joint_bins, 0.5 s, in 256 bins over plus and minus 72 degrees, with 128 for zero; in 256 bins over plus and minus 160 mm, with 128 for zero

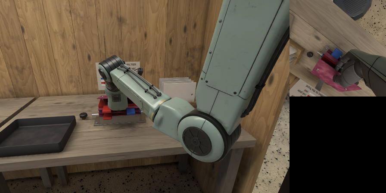R joints 25 3 107 -23 -78 -144, 507 -344 978, 45 -86 -24, -11 21 -97, 12, tips 19 43 149, 27 74 150, 5 74 150, -16 71 145. Torso joints 763. Base. Camera 158 280 1261, 32 -87 -37, -94 -35 0

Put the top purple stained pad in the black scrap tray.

128 128 128 128 128 128 14 128 130 128 128 127 128 128 128 128 128 132 128 128 128 128 128
